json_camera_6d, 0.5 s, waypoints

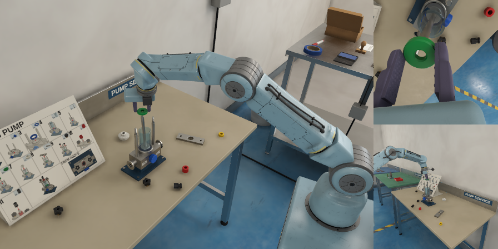R -144 -60 1222, -7 64 77, 99 -5 13, 37. Base. Camera 1752, 5 -80 -59
{"arm": {"position": [-0.144, -0.060, 1.222], "rotation": [-0.124, -0.768, 0.629, 0.990, -0.052, 0.132], "gripper": 0.037}, "base": [0.000, 0.000, 0.000]}

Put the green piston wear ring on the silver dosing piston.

{"arm": {"position": [-0.146, -0.040, 1.240], "rotation": [-0.126, -0.768, 0.628, 0.990, -0.059, 0.126], "gripper": 0.028}, "base": [0.000, 0.000, 0.000]}
